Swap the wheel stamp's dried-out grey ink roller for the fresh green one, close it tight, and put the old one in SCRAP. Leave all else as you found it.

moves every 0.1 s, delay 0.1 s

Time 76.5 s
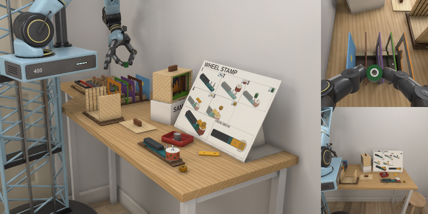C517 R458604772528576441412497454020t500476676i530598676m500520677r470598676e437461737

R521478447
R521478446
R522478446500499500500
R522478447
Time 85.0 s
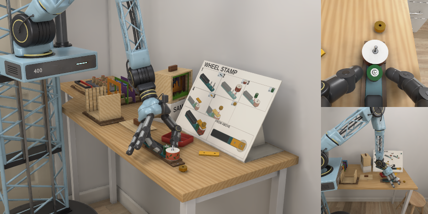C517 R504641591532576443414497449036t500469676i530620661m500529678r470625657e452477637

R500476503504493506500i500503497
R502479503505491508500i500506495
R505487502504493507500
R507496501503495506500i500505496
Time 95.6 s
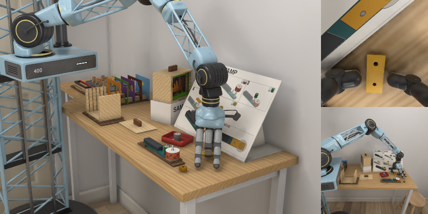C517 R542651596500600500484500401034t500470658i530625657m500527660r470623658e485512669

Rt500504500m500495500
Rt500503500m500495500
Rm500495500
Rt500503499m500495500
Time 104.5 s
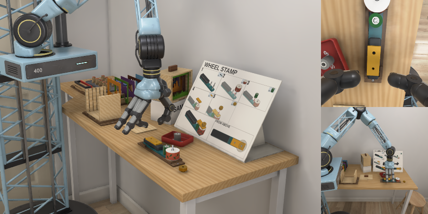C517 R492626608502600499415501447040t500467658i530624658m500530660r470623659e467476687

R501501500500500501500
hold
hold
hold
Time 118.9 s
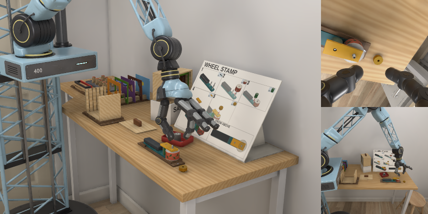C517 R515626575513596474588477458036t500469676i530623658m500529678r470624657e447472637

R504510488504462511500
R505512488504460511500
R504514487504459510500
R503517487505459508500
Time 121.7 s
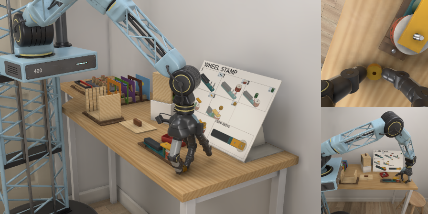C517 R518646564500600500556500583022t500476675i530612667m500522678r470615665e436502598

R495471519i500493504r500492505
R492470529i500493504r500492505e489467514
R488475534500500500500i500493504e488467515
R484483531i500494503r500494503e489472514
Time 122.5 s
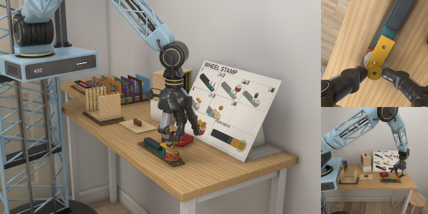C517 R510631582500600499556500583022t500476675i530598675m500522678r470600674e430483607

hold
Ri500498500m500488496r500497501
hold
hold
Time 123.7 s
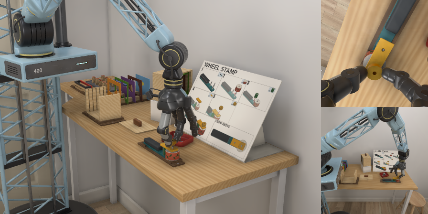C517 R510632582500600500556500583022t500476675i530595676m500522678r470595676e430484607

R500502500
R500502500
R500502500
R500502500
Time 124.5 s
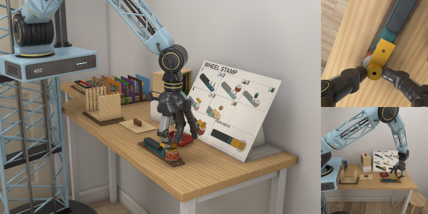C517 R510634582500600500556500583022t500476676i530595676m500521678r470595676e431485606

R500501501500522500500
R500501501500543500500
R500500501500549500500
R500500500500550500500
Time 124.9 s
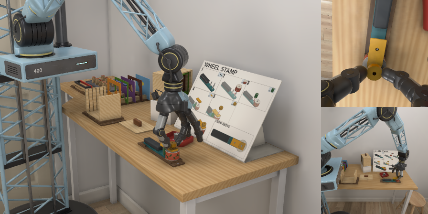C517 R510634582500600500589500545022t500476676i530595676m500521678r470595676e435482612

R500500500500551500500
R501500501499551501500
R501500501499551501500
R500501501500552500500
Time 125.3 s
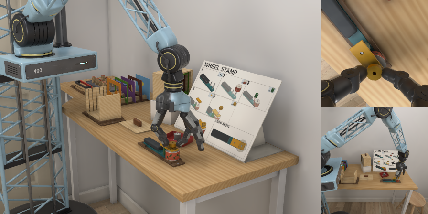C517 R510634582500600500595500469022t500476676i530595676m500521678r470595676e443480621

R500501500500552500500
R500501500500552500500
R501501500499552500500
R500501500499552500500
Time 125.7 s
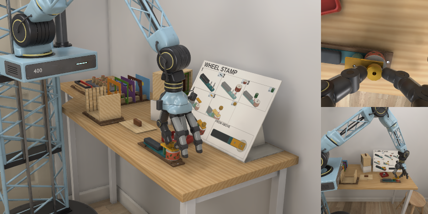C517 R510634582500600500544500410022t500476676i530595676m500521678r470595676e450480630

R500501500500551500500
R500501500500551500500
R501501500500552500500
R501500500500551500500
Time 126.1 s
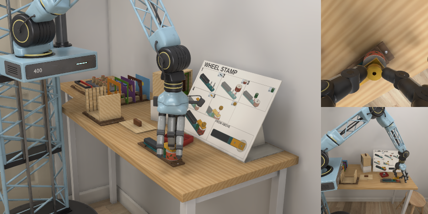C517 R510634582500600500467500406022t500476676i530595676m500521678r470595676e457481639

R500500500500547500500t500505498m500491497
R500500500499530500500t500502499m500496499
R501500500499508501500t500499500m500501500
R500499500500481501500
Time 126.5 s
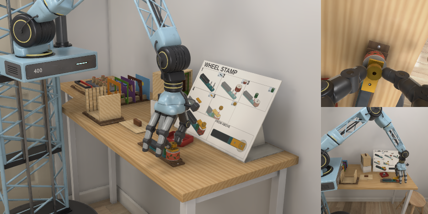C517 R510634582500600500429500430024t500475676i530595676m500522678r470595676e461482645

R500498500500459500500t500499500
R499496499500450500500t500499500m500500499
R499495500501448500500t500497500m500502500
R500497500501448500500t500496500m500503500
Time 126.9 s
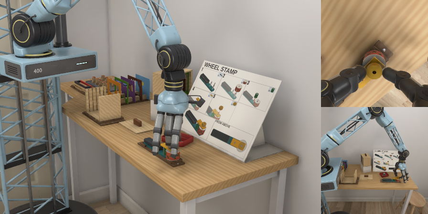C517 R510633582500600500490500400027t500474676i530595676m500524678r470595676e455480638

R500499500501448500500t500497500m500503500
R500500500501448500500i500508496r500508496
R499500500500448500500i500516491r500517491
R499499500500448500500i500517491m500501500r500517490
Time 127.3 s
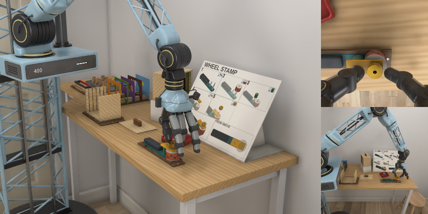C517 R510633582500600499565500424033t500471676i530602672m500527678r470603673e448479629

R500499500501448500500i500519488r500516489
R500500500501449500500i500515490r500514489
R499502499501449500500t500499500i500510492r500511492e481505475
R499503500501449500500r500507495
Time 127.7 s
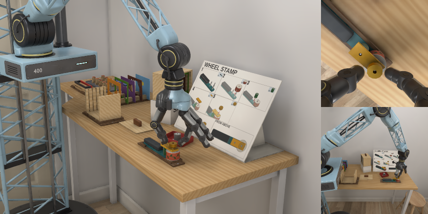C517 R510633582500600500600500493033t500471676i530622659m500527678r470622659e440480619

R500503500500450500500i500503497
R500503500500450499500t500502500m500498500r500501499
R500502501501451500500t500505500i500504496m500496500
R499502499501453500500m500496500
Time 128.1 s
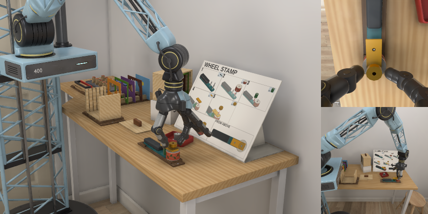C517 R510634582500600500577500564031t500472676i530621660m500526678r470623658e433483610

R500501500500470500500t500505500m500496500
R500500500500489500500t500501500m500499500
Rt500502499i500503497m500496499r500501499
Rt500505498i500500499m500492497r500498502
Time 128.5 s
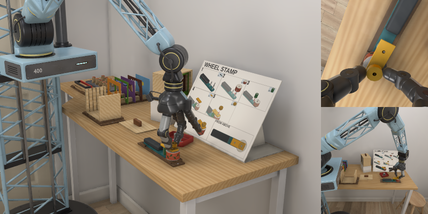C517 R510634582500600500556500583026t500474676i530620661m500524678r470623659e431485607

R500500500500503500500t500507497i500496503m500489496r500493506
R500499501500520500500i500494505r500491507
R500499501500540499500t500507498i500495504m500490497r500491507
R501499501500549499500i500496502r500493505
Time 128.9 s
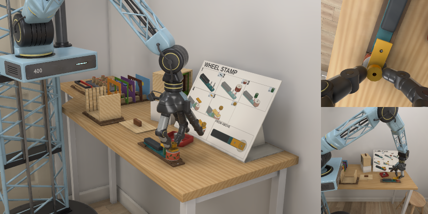C517 R510634582500600500578500562023t500476675i530612668m500522677r470614666e434483610

R501499501500550500500i500497502m500490497r500494504
R501499500500550501500i500498502
R501499500500551500500i500494503r500495503
R501499500500551500500i500497502r500495503
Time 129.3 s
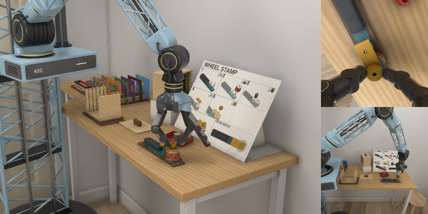C517 R510634582501600500599499490023t500476675i530608670m500522677r470608670e441481619

R500499500500552500500i500499500r500495503
R501500500500552501500
R501500500500552501500i500505497r500497502
R500500500499552500500
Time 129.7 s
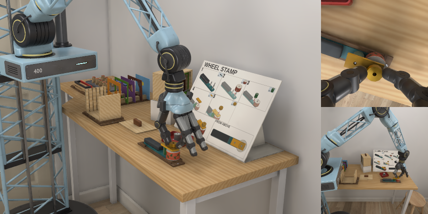C517 R511634582500600501562500422023t500476675i530602674m500522677r470603673e448480628

R500499499499551500500
R500499499500551500500r500500499
R500500499500552500500
R500500499500552500500r500500499
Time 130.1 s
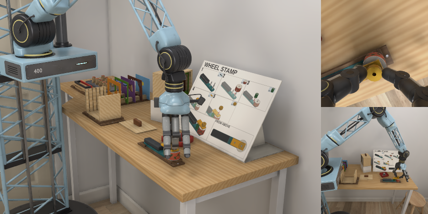C517 R511634582500600500488500401023t500476675i530607671m500522677r470601674e455481637

R500499500500551500500r500496502
R500499500500548500500t500506498m500492497r500495502
R500499499499532501500t500502499m500496499r500499501
R500499500499510501500t500499500m500501500r500503499
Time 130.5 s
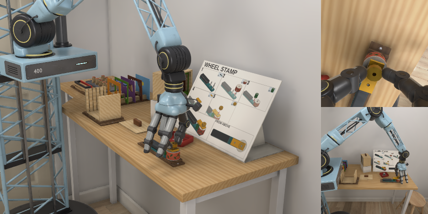C517 R510634581500600500429500430023t500476675i530607671m500522677r470598675e461483645

R500498500500484500500
R499497500500461500500t500499500
R499496500500450500500t500499500m500500499
R500496500500448500500t500497500m500502500
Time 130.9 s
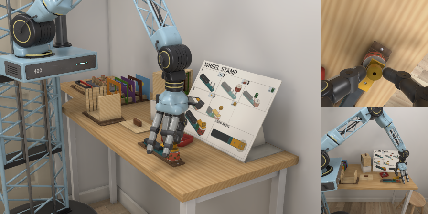C517 R510633581500600499468500405026t500474675i530607671m500524677r470602674e457481640

R500497500501448500500
R499499500501448500500i500505497m500502500r500506496
R499500500500448500500t500498500i500511492m500502500r500513492
R499500500500448500500r500515490
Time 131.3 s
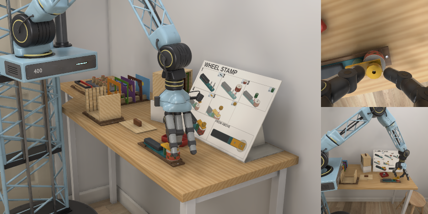C517 R510633581500600499546499411031t500471676i530611668m500526677r470607670e450479631

R499500500501448500500i500506495r500514490
R499500500501448500500i500505495r500510492
R499500500500449500500i500507494m500501500r500507494
R499501500500449500500i500508493r500504496e482504476
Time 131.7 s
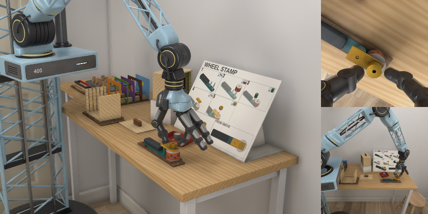C517 R510633582500600499596500471033t500471676i530619661m500527677r470622660e443479622

R500503500501449500500r500503497
R500503499501450500500r500504496
R500503500500450500500t500501500r500504496
R500502501500450499500t500504500m500496500
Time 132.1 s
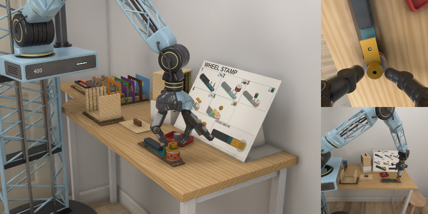C517 R510634582500600500588500547033t500471676i530624657m500527677r470621660e435482612

R499502500500452500500
R499501499500468500500t500504500
Rt500504500m500496500r500504496
R500500501t500501500i500500501m500498500
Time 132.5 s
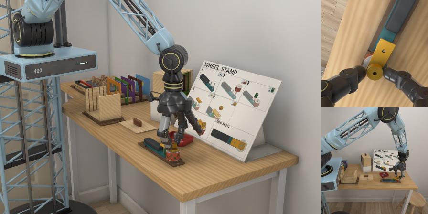C517 R510634582500600500557500582026t500475676i530625657m500524678r470620661e431485607

Rt500503499i500496504m500494499r500502498
Rt500506498i500493506m500491497r500498502
R500500500500516500500i500490508m500490497r500494505
R500500500501537500500t500508498i500491507m500489497r500493505
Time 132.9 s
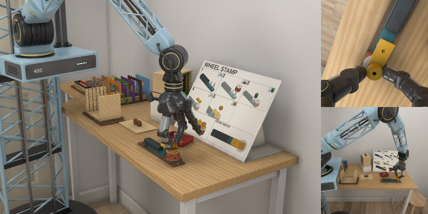C517 R510634582500600500565500576024t500475675i530616665m500522677r470617664e432484608

R500500501501548500500i500494504r500493505
R500500501500549501500i500497502m500490497r500495504
R500500501500550501500r500493504
R501500501500551500500r500495503
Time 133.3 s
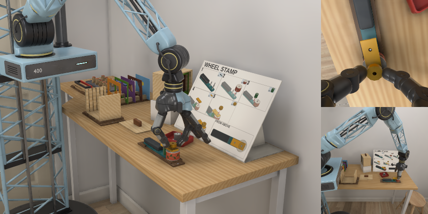C517 R510634582500600501599500512023t500476676i530605672m500522678r470609669e439482616

R501500500499551500500r500499501
R501500500499552501500
R501500500500552501500
R501500500500552500500
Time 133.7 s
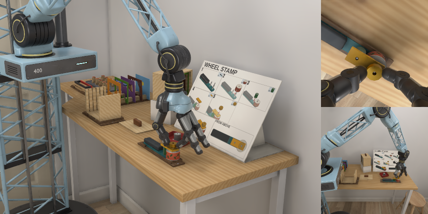C517 R510634582500600500578501438023t500476676i530605672m500522678r470606672e446480625

R500500500500552500500
R500501500500552500500
R500501500499551501500
R500500500499551501500
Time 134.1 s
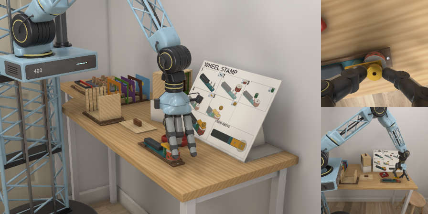C517 R510634582500600501510501401023t500476676i530605672m500522678r470606671e453481634

R501500500500552500500
R501500499500551500500
R500500499499549501500t500507498i500503498m500491497r500501499
R501500500499534500500t500503499i500501499m500496499r500501500
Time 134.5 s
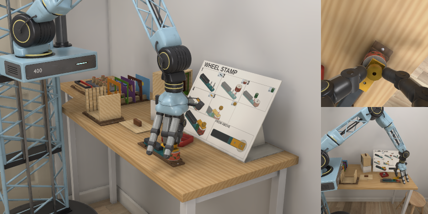C517 R510634581500600501437500422023t500476676i530605672m500522678r470606672e460483643

Rt500500499i500501500m500501500
R500499499500486500500t500499500r500501499
R500498500500463500500t500499500i500502499
R499496500500451500500t500499500m500500499
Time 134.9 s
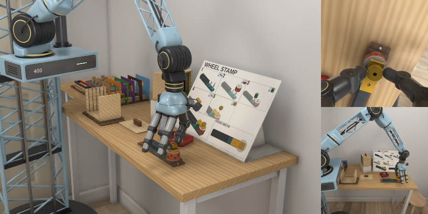C517 R511634582500600500449500414026t500475676i530605672m500524678r470606671e459482642

R499496500501448500500t500497500m500501500r500502499
R500497500501447500500t500496500i500501499m500503500
R499499500500448500500i500502499
R499499500500448500500i500510493r500508494
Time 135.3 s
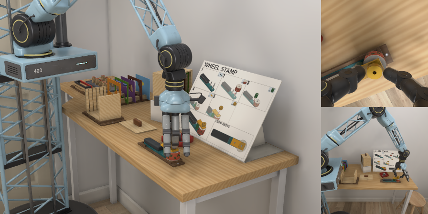C517 R510633582500600500526500404031t500472676i530606671m500526678r470608670e452479633

R499499500501448500500i500512491r500509493
R500500500501448500500i500513490r500509493
R499500500501449499500r500510492
R499500500501449499500i500507494r500508493
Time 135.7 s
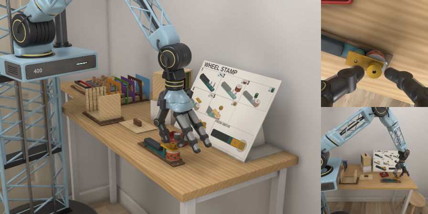C517 R510633582500600500588500452033t500471676i530620661m500527678r470619662e444479624

R499501500500448500500
R500503500500449500500r500502498
R500504500501450500500i500503497
R499503499501450500500t500501500m500499500
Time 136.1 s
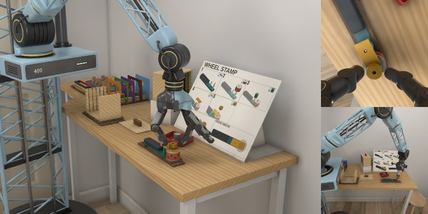C517 R510634582500600500596500528033t500471676i530622659m500527678r470621660e438482615

R499502499500451499500t500504500m500496500e482508477
R500502501500452499500
R500501500500466500500t500504500m500496500
R500500500500486500500t500504500m500496500
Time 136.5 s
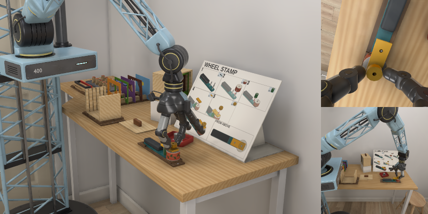C517 R510634582500600500558500581026t500474676i530622659m500524678r470622660e431485607

Rt500502500i500502498m500496499r500502498
Rt500504498i500499501m500492497r500499501
Rt500507497i500495504m500490496r500495504
R500500500500515500500i500492506r500492506
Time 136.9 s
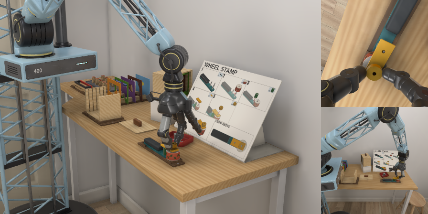C517 R510635582500600500556500583023t500475675i530620661m500522677r470620661e431485607

R500500500500536500500t500508498i500491507m500490497r500491507
R501499501500548500500t500507498i500492506r500492506
R501499501500550500500i500492505r500492505
R501500501500550501500i500496503m500489497r500496503
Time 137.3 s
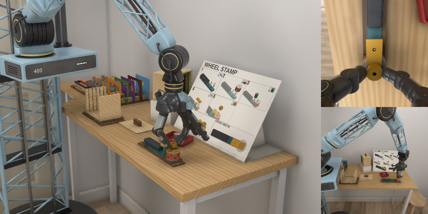C517 R510635582500600500594500533023t500476675i530609669m500522678r470609669e437482614

R501500500500551501500i500497502r500497502
R501500500500552500500i500496502r500496502
R501499500499552500500i500499500r500499500
R501500500499551500500i500499501
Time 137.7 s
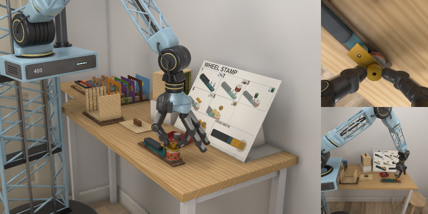C517 R510634582500600500590500456023t500476675i530604672m500522678r470601674e444481623

R501500500500551500500i500496502
R500500499500552501500i500496502
R500500499500552501500i500502499
R501500500499552500500
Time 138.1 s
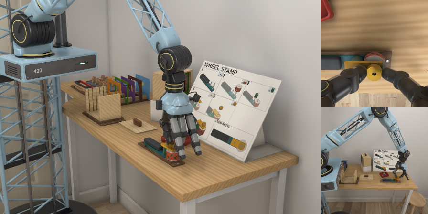C517 R511634582500600501531501405022t500475675i530599676m500521678r470601674e452481632

R500500499499552500500
R500500499500551500500
R500500499500551501500
R500500499500550501500m500491497r500506497
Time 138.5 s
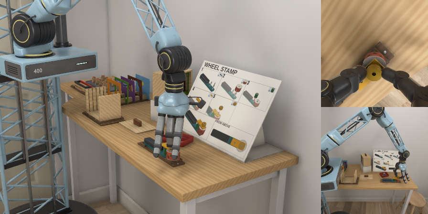C517 R510635581500600501454501411023t500475675i530606672m500521678r470601674e458482641

R501500500499536500500t500503499i500501500m500495499r500503498
R500500500499515500500t500499500i500499500m500499500r500499500
R500499499500489500500i500499500m500501500r500496502
R500498499500465500500t500499500i500499501r500495503
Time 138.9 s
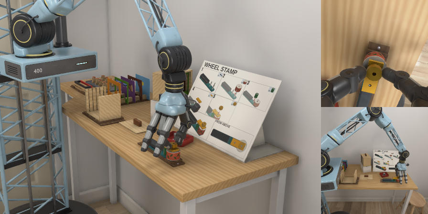C517 R511634581500600500434500425025t500474676i530605672m500522678r470602674e461483644

R500496500500451500500t500499500i500498502r500497502
R499496501501447500500t500498500i500501500m500502500r500500501
R499497500501447500500t500496500i500504497m500504500r500504498
R499498499501448499500t500498500r500506497
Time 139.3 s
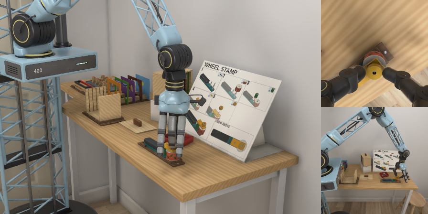C517 R511633581499600500505500400029t500472676i530606672m500525678r470601674e454480636

R499499500501449499500i500511492r500510494
R499500500500449500500t500499500i500510493r500516489
R500500500500448500500i500516488r500511492
R500500501501448500500r500513490
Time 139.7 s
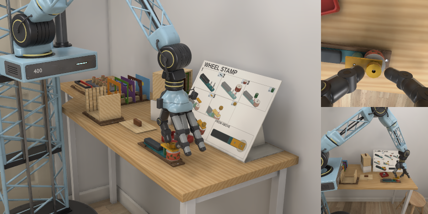C517 R511633581500600500575500433033t500471676i530613667m500527678r470615665e447479627

R499500500501448500500i500507494
R500501500501448499500i500505495r500507494
R500502500501449499500i500505496r500504496
R499503500500450500500i500503497
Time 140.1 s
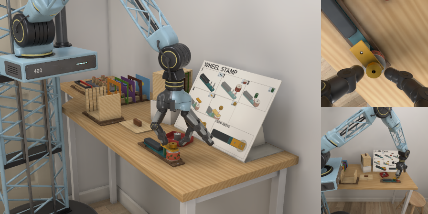C517 R510633582500600501600500507033t500470676i530618662m500527678r470623658e439481617

R499503500500450500500t500501500i500506494m500499500
R500502500501451500500t500504500m500495500
R500502499501451499500t500505500
R500501500500464499500t500505500m500495500
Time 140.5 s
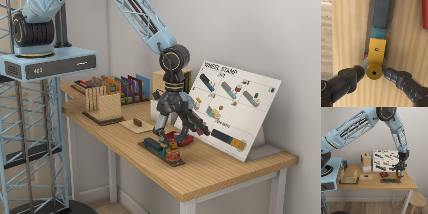C517 R510634581500600501567500574027t500473676i530619662m500524678r470624657e433484609

R499500500500485500500t500505500m500496500
R500500501500497500500t500502500i500505495m500496499r500499501
Rt500504498i500503498m500492497r500495504
Rt500507497i500498502m500488495r500493506
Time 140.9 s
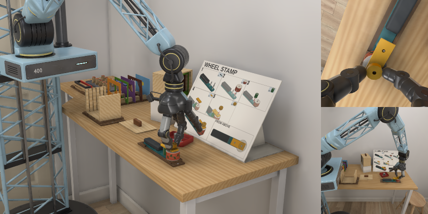C517 R510634582500600500556500583024t500475676i530619662m500522678r470623658e432485607

R500500500500504500500i500494504r500492506
R500500500500522500500t500508497i500491506m500488496r500492506
R500499500500540500500t500507498i500492506r500492506e510494514
R500499501500548500500i500492505r500492505
